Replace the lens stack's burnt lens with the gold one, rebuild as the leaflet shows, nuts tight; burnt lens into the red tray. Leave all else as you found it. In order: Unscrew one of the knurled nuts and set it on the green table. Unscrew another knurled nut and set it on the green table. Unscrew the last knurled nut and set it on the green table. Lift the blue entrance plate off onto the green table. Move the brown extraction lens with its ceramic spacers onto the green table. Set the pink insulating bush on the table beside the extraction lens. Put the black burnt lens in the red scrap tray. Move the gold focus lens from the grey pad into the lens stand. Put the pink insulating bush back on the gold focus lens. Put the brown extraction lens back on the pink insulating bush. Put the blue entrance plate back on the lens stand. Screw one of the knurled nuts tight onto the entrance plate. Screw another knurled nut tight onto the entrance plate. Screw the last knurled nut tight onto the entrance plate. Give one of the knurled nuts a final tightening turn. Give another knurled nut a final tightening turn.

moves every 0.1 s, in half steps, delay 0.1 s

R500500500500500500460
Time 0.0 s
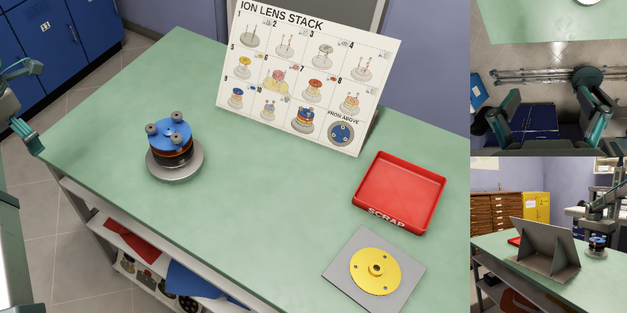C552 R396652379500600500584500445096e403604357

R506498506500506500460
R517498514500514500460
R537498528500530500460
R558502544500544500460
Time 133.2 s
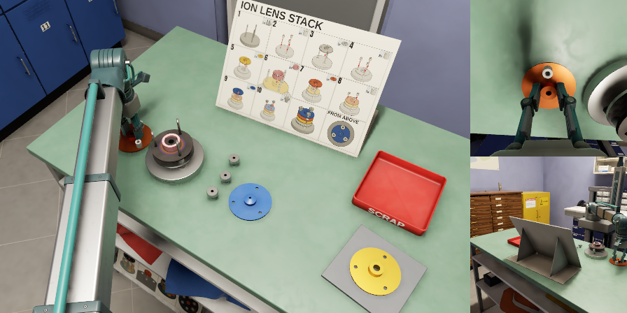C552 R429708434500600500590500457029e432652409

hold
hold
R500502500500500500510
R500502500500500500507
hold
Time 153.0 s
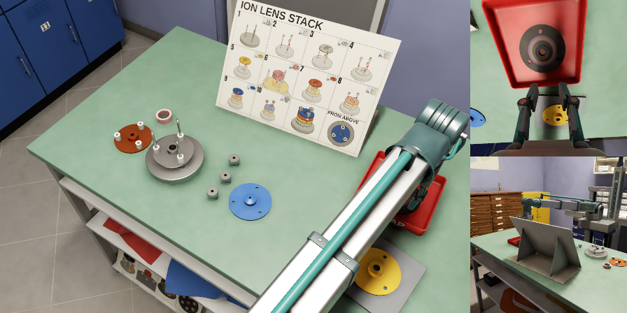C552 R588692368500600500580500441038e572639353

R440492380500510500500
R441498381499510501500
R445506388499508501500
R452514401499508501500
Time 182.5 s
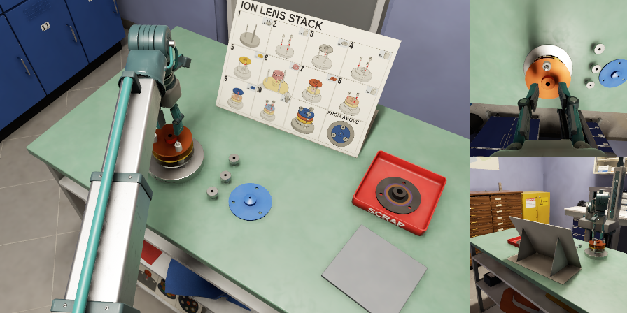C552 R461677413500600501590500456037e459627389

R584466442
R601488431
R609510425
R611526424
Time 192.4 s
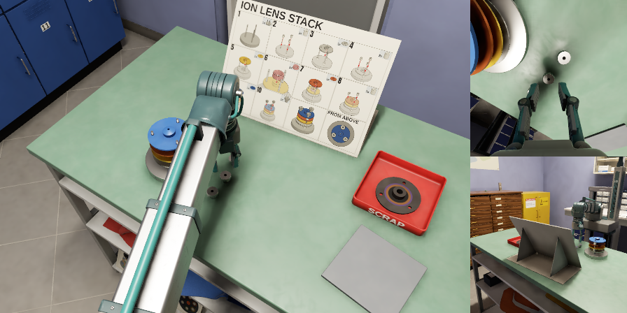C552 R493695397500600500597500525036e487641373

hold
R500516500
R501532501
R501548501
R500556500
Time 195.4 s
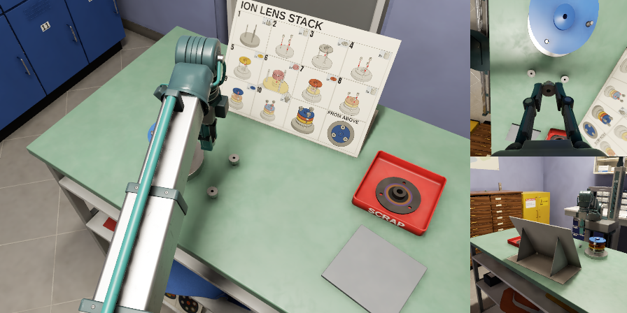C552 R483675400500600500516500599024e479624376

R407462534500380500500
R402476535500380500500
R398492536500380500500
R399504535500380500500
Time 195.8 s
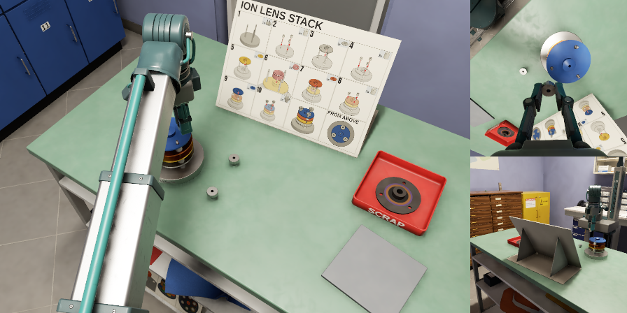C552 R469668406500600500452500588024e466617381

R407520534500386500500
R421530528500398500500
R443536520500424500500
R469536511500452500500
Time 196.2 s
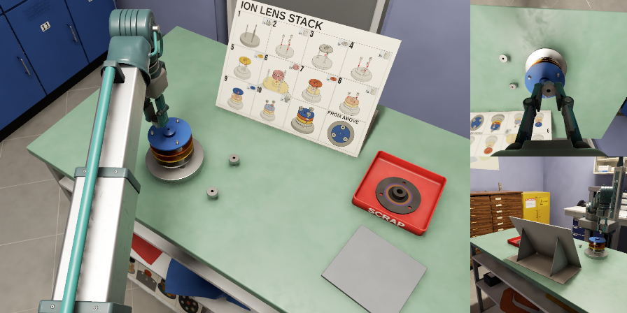C552 R454669411500600500409500542024e453619387

R487528504
hold
hold
hold
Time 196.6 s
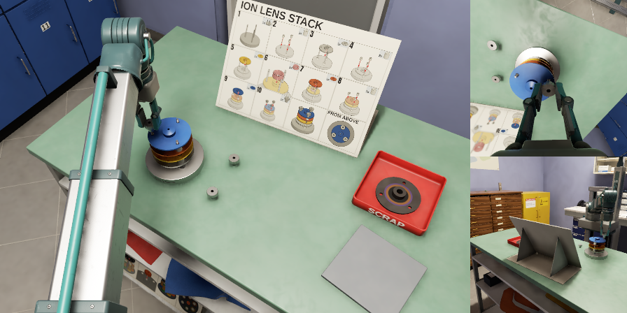C552 R450674412501600500402501522023e450623388

hold
R500502500
R500506500
R500508500
R500512500
R500512500
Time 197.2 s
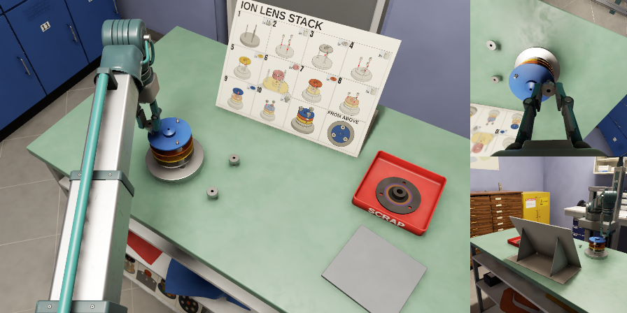C552 R450675412500600500402500522023e450624388

R500512500
R500510500
hold
R500500500
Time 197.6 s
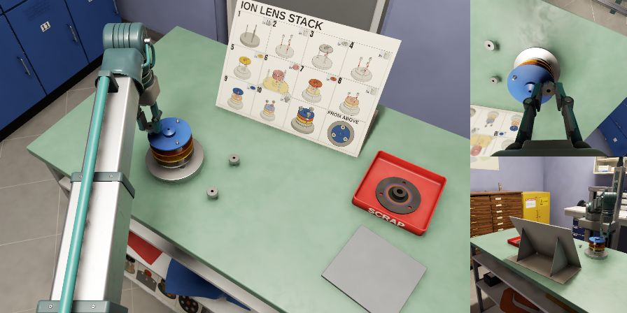C552 R450677412500600500402500522024e450626388

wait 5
R500500500500508500500
R500500500500546500500
R500500500500590500500
R500500500500626500500
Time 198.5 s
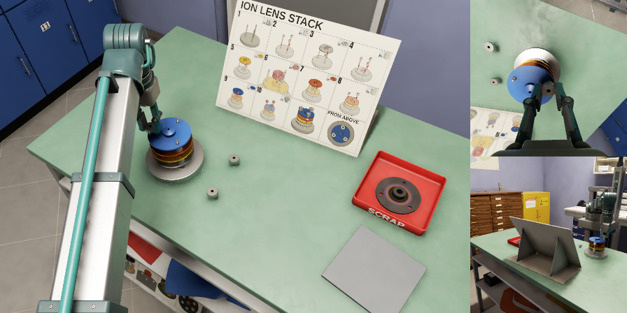C552 R450677412500600500404500528023e450626388

R500500500500644500500
R500500500500650500500
R500500500500652500500
R500500500500652500500
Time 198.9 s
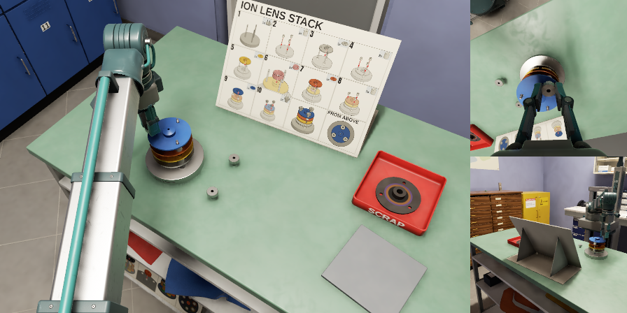C552 R450677412500600500446500584023e450626388

R500500500500652500500
R500500500500652500500
R500500500500654500500
R499500501500654500500
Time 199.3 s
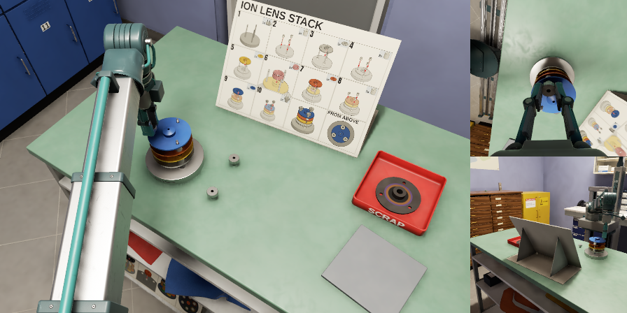C552 R450677412500600500526500596023e450626388

R499500501500654500500
R500500503500652500500
R500500503501652499500
R501500501501652499500
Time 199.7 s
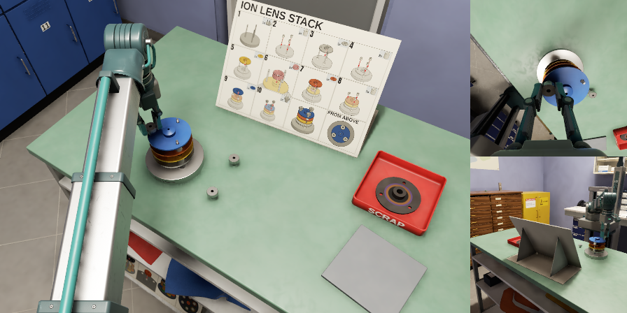C552 R450677412500600500589500545023e450626388

R500500503500652500500
R500500503500654500500
R500500503500654500500
R501500501500654500500
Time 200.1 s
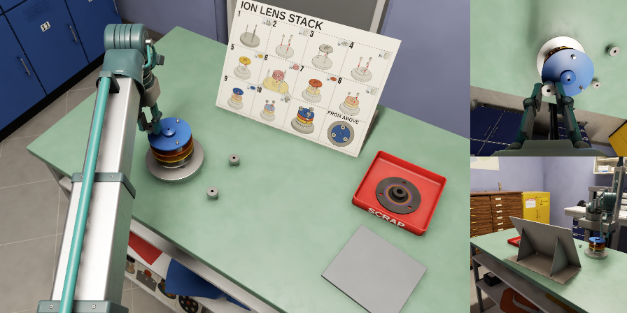C552 R450677412500600500593500464023e450626388

R501500501500652500500
R501500501500652500500
R501500501500652500500
R501500501499654499500
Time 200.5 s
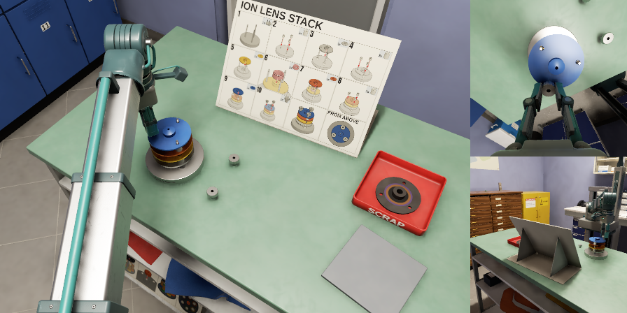C552 R450677412500600500535500406023e450626388

R501500501499654499500
R501500501500654500500
R501500501500652500500
R501500501500652500500
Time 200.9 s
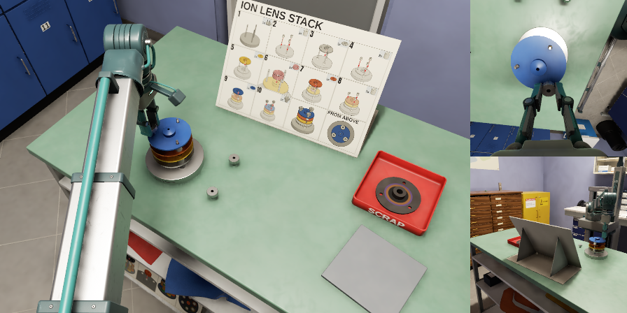C552 R450677412500600500454500411024e450626388

R501500501500644500500
R501500501500606500500
R501500501500562500500
hold
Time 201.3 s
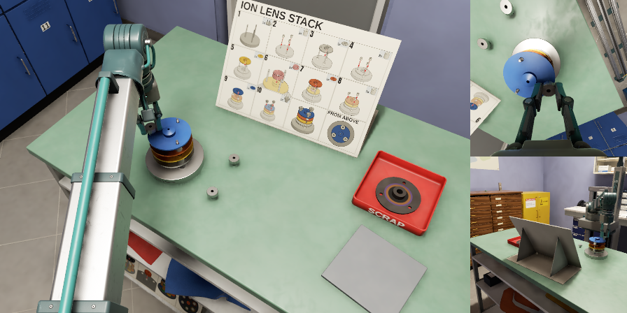C552 R450677412500600500405500469023e450626388

hold
hold
hold
R500500500500500500510
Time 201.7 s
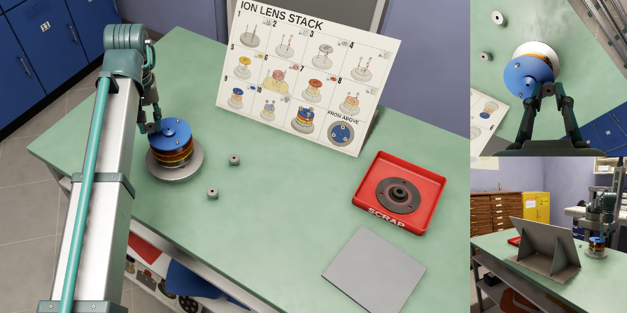C552 R450677412500600500402500480023e450626388

hold
hold
R500500500
R500500500500474500500
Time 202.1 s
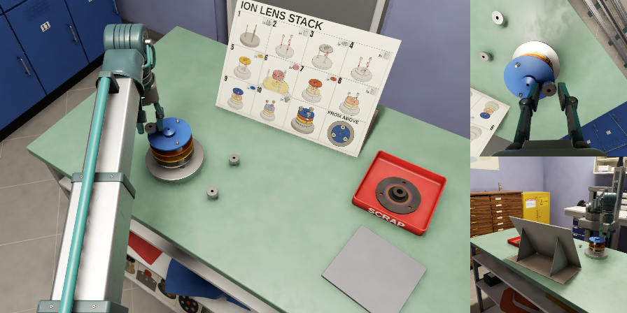C552 R450677412500600500402500480034e450626388

R500500500500430500500
R500500500500388500500
R500500500500362500500
R500500500500352500500
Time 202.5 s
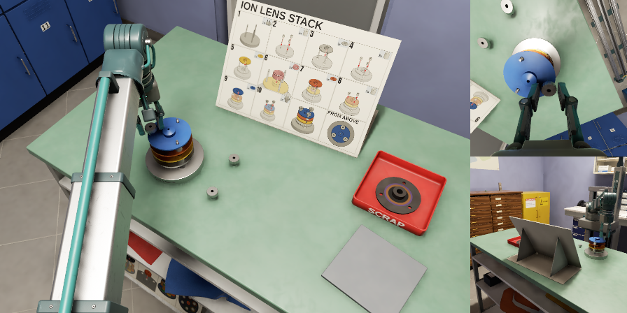C552 R450677412500600500411500453034e450626388

R500500500500348500500
R500500500500348500500
R500500500500348500500
R500500500500348500500
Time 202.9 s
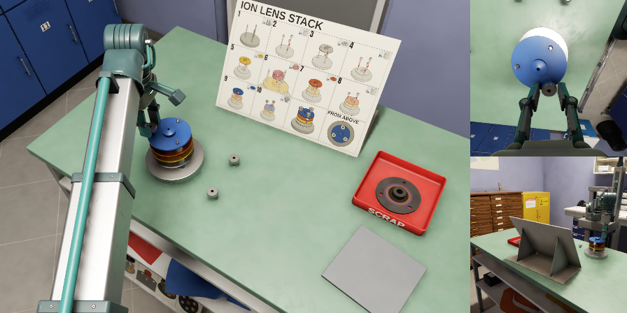C552 R450677412500600500473500404034e450626388

R500500500500348500500
R500500500500346500500
R500500500500346500500
R500500500499346499500
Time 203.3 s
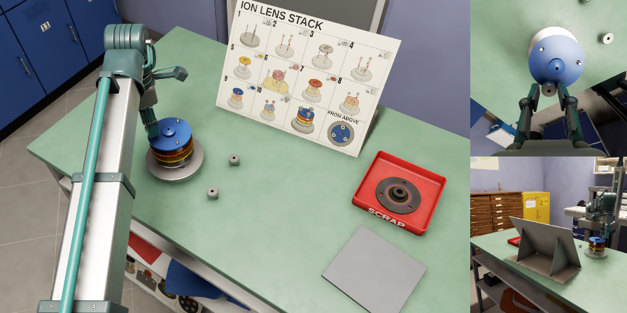C552 R450677412500600500554500416034e450626388

R500500500499348499500
R500500500500348500500
R500500500500348500500
R500500500500348500500
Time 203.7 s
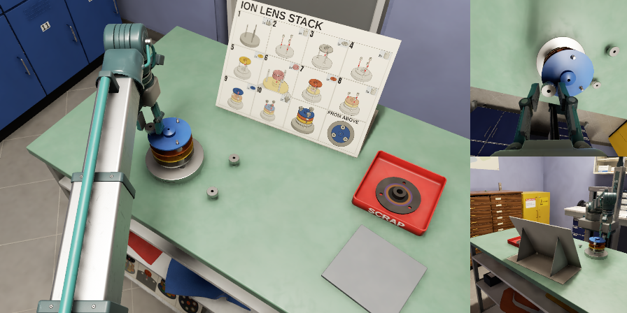C552 R450677412500600500599500484034e450626388

R500500500500348500500
R500500500500348500500
R500500500500346500500
R500500500500346500500
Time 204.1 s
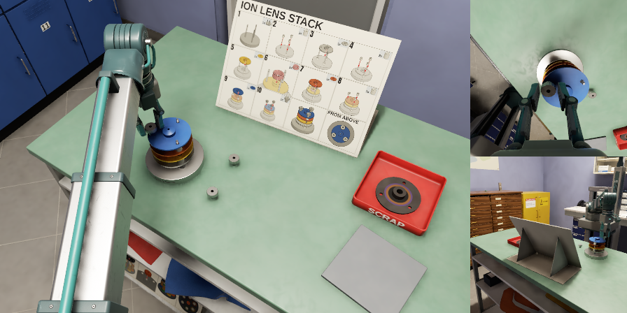C552 R450677412500600500578500562034e450626388

R500500500500348500500
R500500500500348500500
R500500500500348500500
R500500500500348500500
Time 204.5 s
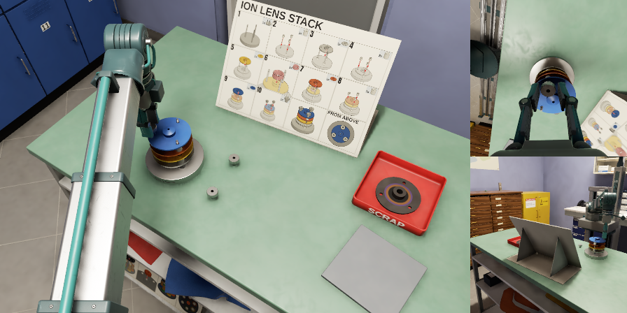C552 R450677412500600500506500600034e450626388

R500500500500348500500
R500500500500346500500
R500500500500346500500
R500500500500372500500
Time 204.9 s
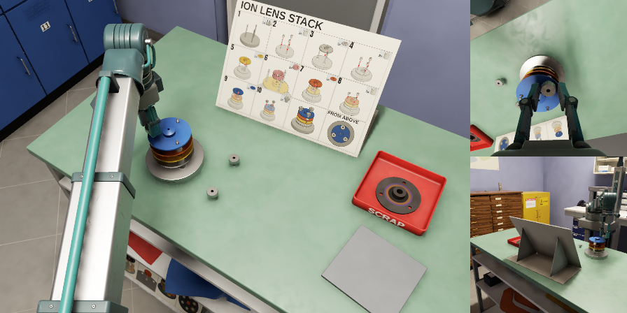C552 R450677412500600500430500572034e450626388

R500500500500418500500
R501500499500460500500
hold
R500500500500496500488
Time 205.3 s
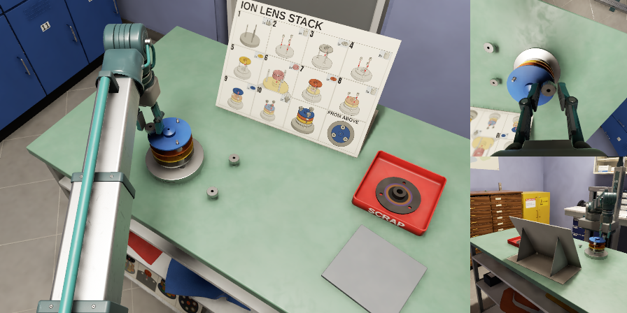C552 R450677412500600500403500524034e450626388

hold
hold
hold
hold
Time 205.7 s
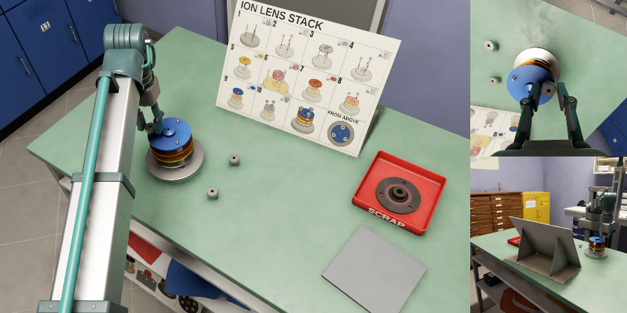C552 R450677412500600500402500522027e450626388

hold
R500500500500526500500
R500500500500570500494
R500500500500612500500
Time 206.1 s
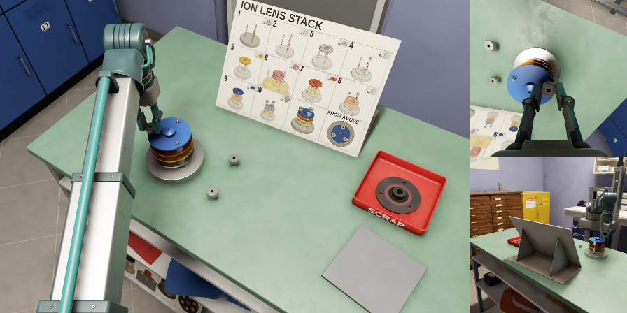C552 R450677412500600500403500524026e450626388

R500500500500638500500
R500500500500648500500
R500500500500650500500
R500500500500652500500
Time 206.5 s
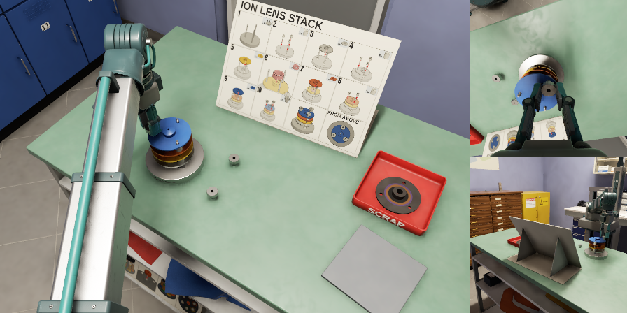C552 R450677412500600500438500579025e450626388

R500500500500652500500
R500500500500652500500
R500500500500652500500
R500500500500654500500
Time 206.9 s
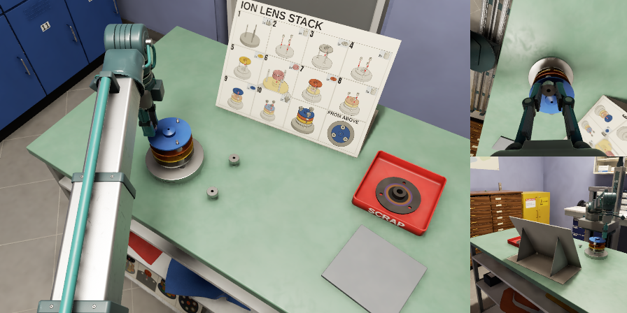C552 R450677412500600500516500599025e450626388

R499500501500654500500
R499500501500654500500
R499500501500652500500
R499500501500652500500
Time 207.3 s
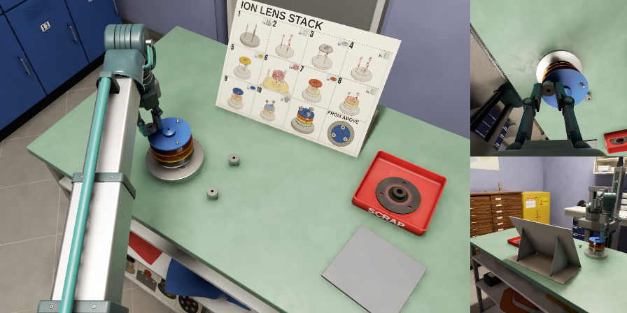C552 R450677412500600500585500553025e450626388

R499500501500652500500
R501500501500652500500
R501500501500652500500
R501500501500654500500
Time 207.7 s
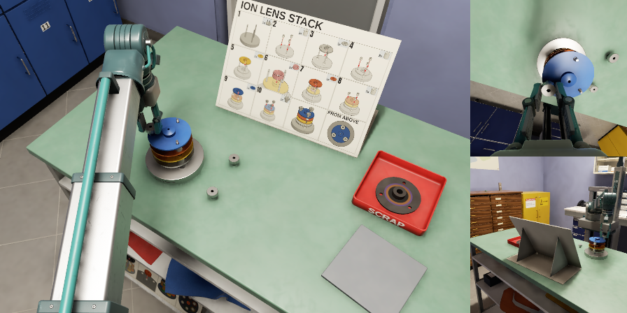C552 R450678412500600500596500473025e450626388

R501500501500654500500
R501500501500654500500
R501500501500652500500
R501500501500652500500
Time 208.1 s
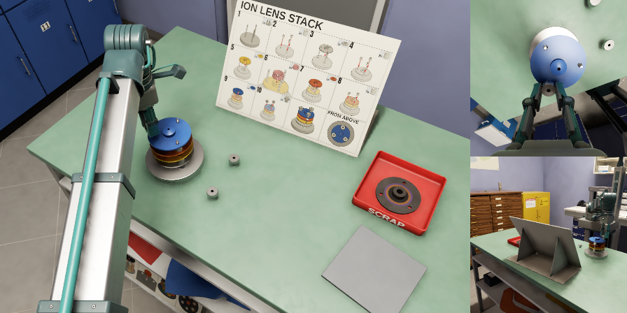C552 R450678412500600500545500411025e450626388

R501500501500652500500
R501500501500654500500
R501500501500654500500
R501500499500654500500
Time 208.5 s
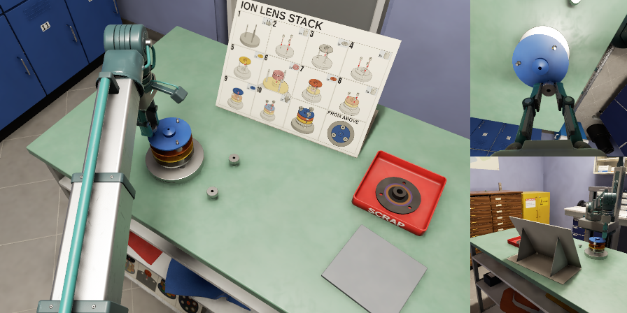C552 R450678412500600500464500407025e450626388

R501500499500652500500
R501500499500628500500
R501500499500584500500
hold
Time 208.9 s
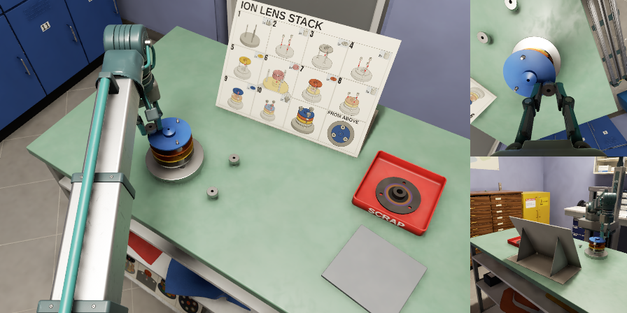C552 R450678412500600500407500463025e450626387

hold
hold
hold
R500500500499500501510
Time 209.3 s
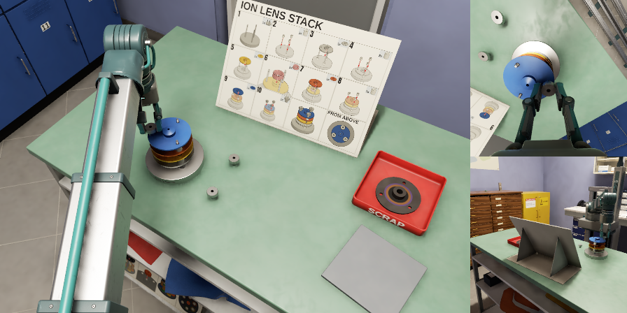C552 R450678412500600501402500480025e450626387

R500500500499500501508
hold
R500500500
R500500500500492500500
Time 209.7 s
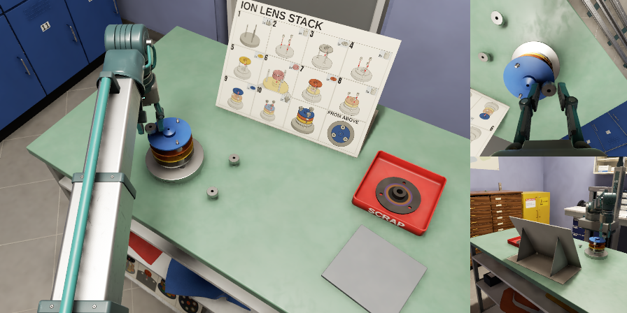C552 R450678412500600500402500480034e450626388

R500500500500452500500
R500500500501408499500
R500500500501372499500
R500500500500356500500
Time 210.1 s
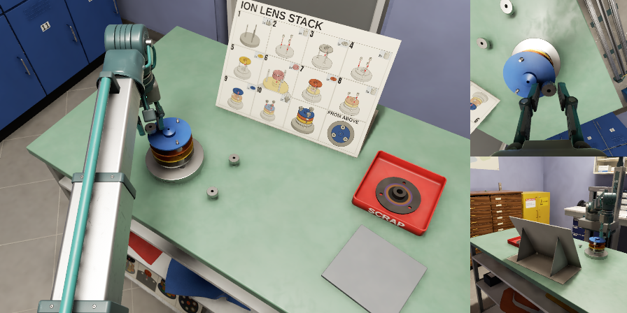C552 R450678412500600500411500454034e450626388

R500500500500350500500
R500500500500348500500
R500500500500348500500
R500500500500348500500
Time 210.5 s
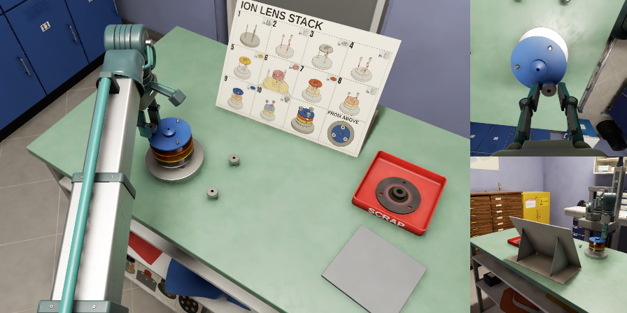C552 R450678412500600500473500404034e450626388

R500500500500346500500
R500500500500346500500
R500500500500346500500
R500500500500348500500
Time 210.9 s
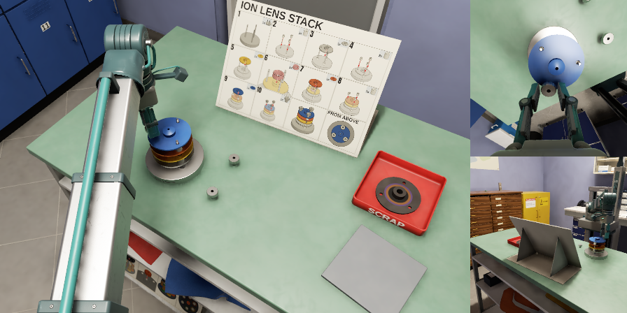C552 R450678412500600500554500416034e450626388

R500500500500348500500
R500500500500348500500
R500500500500348500500
R500500500500348500500
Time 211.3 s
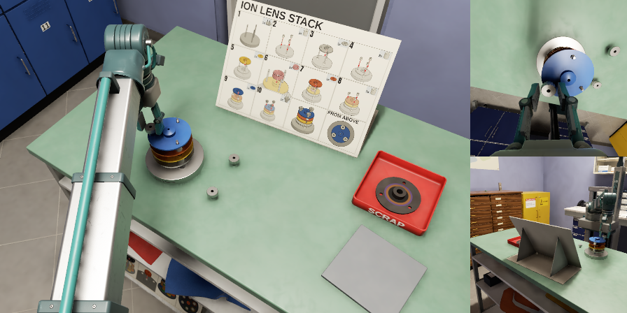C552 R450678412500600500599500483034e450626388

R500500500500348500500
R500500500500346500500
R500500500500346500500
R500500500500346500500
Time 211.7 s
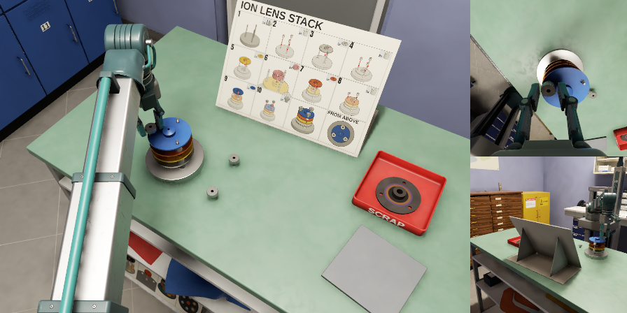C552 R450678412500600500578500562034e450626388

R500500500500348500500
R500500500500348500500
R500500500500348500500
R500500500500348500500
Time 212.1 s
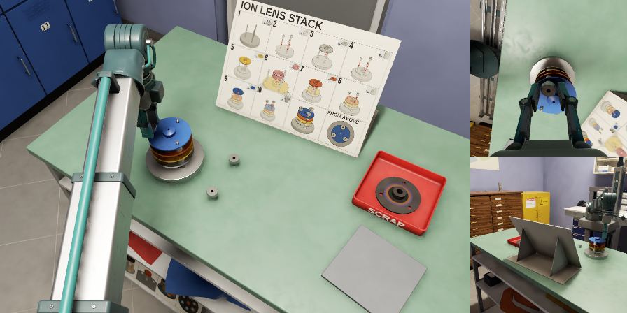C552 R450678412500600500506500600034e450626388

R500500500501348501500
R500500500501348501500
R500500500501346501500
R500500500500354500500
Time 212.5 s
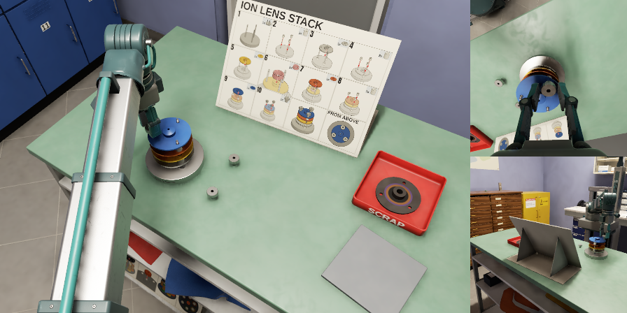C552 R450678412500600500430500572034e450626388

R500500500500394500500
R500500500500440500500
hold
R500500500500492500488
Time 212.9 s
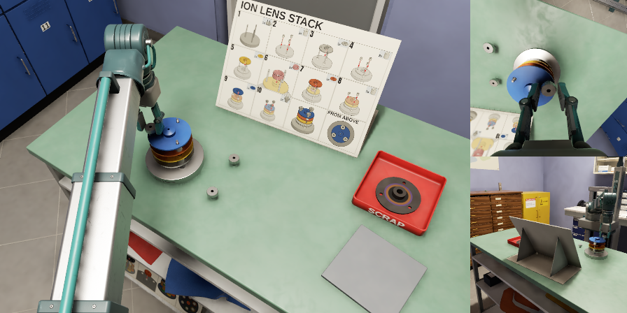C552 R450678412500600500403500524034e450626388

hold
hold
hold
R500500500500508500500
